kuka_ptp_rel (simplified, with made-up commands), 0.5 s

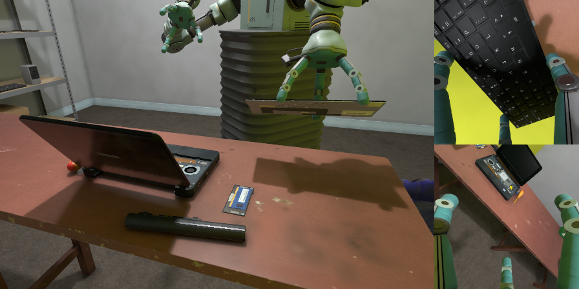R joints 54 32 -45 142 81 -98 140, 435 -6 272, 50 68 -54, 86 -48 19, 142, tips 0 -82 147, 71 41 147, -71 41 147. L joints 48 101 -66 138 -157 89 -114, 325 530 153, 35 39 -85, -63 -58 -52, 142, tips 0 70 152, 72 -46 145, -71 -46 145. Torso joints 277. Camera 754 897 309, -42 -80 -42, -88 47 -1

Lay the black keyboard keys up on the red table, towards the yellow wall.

R: PTP_REL {A1 0.01, A2 -0.03, A3 -0.02, A4 -0.05, A5 -0.01, A6 0.00, A7 -0.02}
L: PTP_REL {A1 -0.66, A2 -3.45, A3 -0.65, A4 -12.06, A5 16.01, A6 -7.13, A7 -8.82}
L: GRIP(129.3)
L: SET_thumb({thumb_x 0.0, thumb_y -1.0, thumb_z 0.4})
